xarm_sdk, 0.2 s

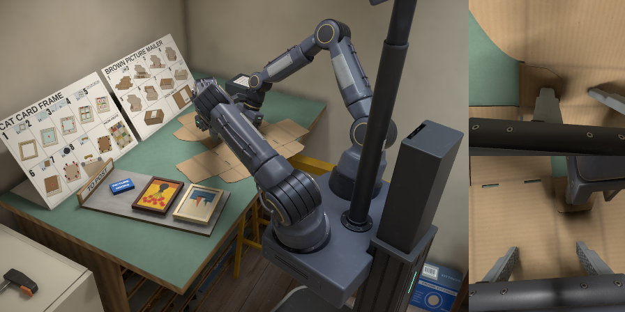R 538 -125 898, 7 40 -91, 98 -18 0, 90. L 598 -51 902, -2 -14 -99, -18 -97 14, 0. Base. Camera -393 897 1803, 56 -59 -58, -73 -68 0
right.set_servo_cartesian([537.5, -125.1, 897.6, -180.0, -24.3, 79.7])
right.set_gripper_position(692)
left.set_servo_cartesian([598.3, -51.0, 902.0, 172.1, -0.3, -10.3])
left.set_gripper_position(0)
base.move(0.0, 0.0, 0.0)

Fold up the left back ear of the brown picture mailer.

right.set_servo_cartesian([537.1, -125.4, 886.1, -179.8, -23.9, 79.6])
right.set_gripper_position(695)
left.set_servo_cartesian([598.6, -51.3, 901.7, 172.1, -0.4, -10.3])
left.set_gripper_position(4)
